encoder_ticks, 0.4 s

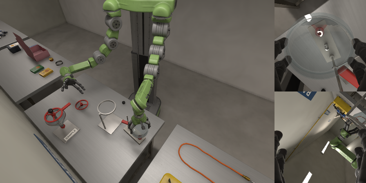R joints 37 17 22 51 -127 113 -77, 620 -290 307, 58 82 -1, -63 43 -65, 126, tips 19 -74 147, 18 74 147, -18 74 147, -18 -74 147. L joints 6 40 20 39 139 122 -97, 663 260 187, 1 -1 -100, 66 -75 1, 105, tips 20 60 147, 18 -61 146, -18 -61 146, -18 60 147. Torso joints 765. Base. Camera 1113 478 1073, -62 -30 -73, -40 92 -4
2474,2246,2298,2632,602,3331,1173,126,19,-74,147,18,74,147,-18,74,147,-18,-74,147,2121,2501,2279,2491,3626,3434,944,105,20,60,147,18,-61,146,-18,-61,146,-18,60,147,765,0,0,2048

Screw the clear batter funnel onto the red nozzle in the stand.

2474,2247,2296,2629,602,3331,1170,126,19,-74,147,18,74,147,-18,74,147,-18,-73,147,2117,2516,2221,2549,3605,3454,1543,91,19,8,141,19,17,125,-17,17,125,-17,-17,125,766,0,0,2048
